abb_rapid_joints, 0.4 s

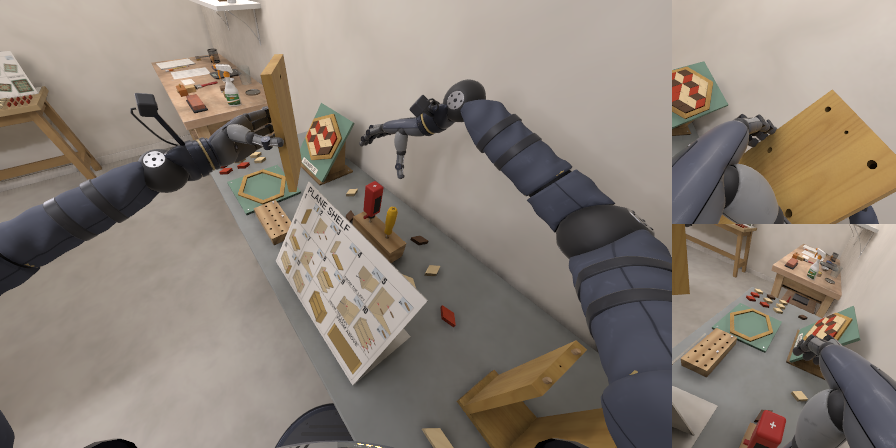R joints 76 32 -58 70 87 -66 2, 676 -115 324, -9 31 -95, 83 55 10, 96, tips 15 -27 113, 21 123 112, 4 126 111, -12 127 108, -30 122 87. L joints 67 59 -66 107 147 -9 26, 581 101 459, -1 -100 7, -100 1 0, 96, tips 15 10 121, 20 -119 116, 4 -120 116, -13 -119 114, -28 -111 97. Torso joints 779. Base. Head 0 47. Camera 130 -1 670, 68 0 -73, 0 -100 0
T_ROB_R: MoveAbsJ [76.4,31.9,-58.1,70.1,87.3,-65.6,2.2], vmax, fine, tool0;
T_ROB_R: g_MoveTo 96.0;
T_ROB_R: Set_thumb [15.0,-26.9,113.4];
T_ROB_R: Set_index [21.0,122.6,111.8];
T_ROB_R: Set_middle [3.9,126.2,111.0];
T_ROB_R: Set_ring [-12.3,127.3,107.5];
T_ROB_R: Set_little [-29.8,122.0,86.9];
T_ROB_L: MoveAbsJ [67.4,59.0,-66.3,106.8,146.9,-9.3,26.5], vmax, fine, tool0;
T_ROB_L: g_MoveTo 96.0;
T_ROB_L: Set_thumb [15.0,10.4,121.3];
T_ROB_L: Set_index [20.4,-118.8,115.9];
T_ROB_L: Set_middle [3.8,-119.5,116.0];
T_ROB_L: Set_ring [-12.9,-119.2,114.0];
T_ROB_L: Set_little [-28.3,-111.4,97.3];
Set_torso [779.5];
Set_base [0.0,0.0,0.0];
Set_head [0.0,47.0];

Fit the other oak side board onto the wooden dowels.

T_ROB_R: MoveAbsJ [74.6,35.0,-51.9,73.7,95.4,-64.4,12.7], vmax, fine, tool0;
T_ROB_R: Set_thumb [15.0,-32.5,109.8];
T_ROB_R: Set_index [21.0,126.2,110.5];
T_ROB_R: Set_middle [3.9,126.9,111.8];
T_ROB_R: Set_ring [-12.4,127.4,107.4];
T_ROB_R: Set_little [-29.9,122.6,87.4];
T_ROB_L: MoveAbsJ [81.5,56.0,-79.7,106.7,138.5,-4.2,39.0], vmax, fine, tool0;
T_ROB_L: Set_thumb [16.6,-14.2,124.5];
T_ROB_L: Set_index [21.3,-105.5,121.5];
T_ROB_L: Set_middle [4.2,-114.4,117.8];
T_ROB_L: Set_ring [-13.8,-115.0,116.0];
T_ROB_L: Set_little [-28.3,-111.6,97.5];
Set_torso [777.6];
